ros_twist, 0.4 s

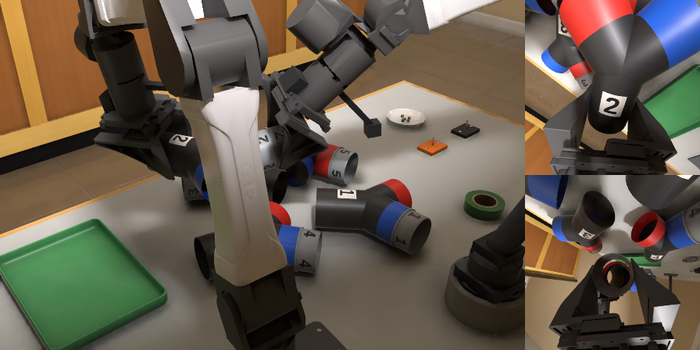R 310 118 126, 36 59 -72, -93 21 -29, 59. L 374 256 118, 2 -20 -98, -58 80 -18, 61. Camera -314 537 545, 72 -45 -53, -53 -85 0

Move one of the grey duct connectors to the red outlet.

right_twist: {linear: {x: 0.012, y: 0.019, z: 0.000}, angular: {x: -0.01, y: 0.00, z: 0.02}}
right_gripper: {position: 0.049}
left_twist: {linear: {x: 0.000, y: 0.000, z: 0.000}, angular: {x: 0.00, y: 0.00, z: 0.00}}
left_gripper: {position: 0.051}
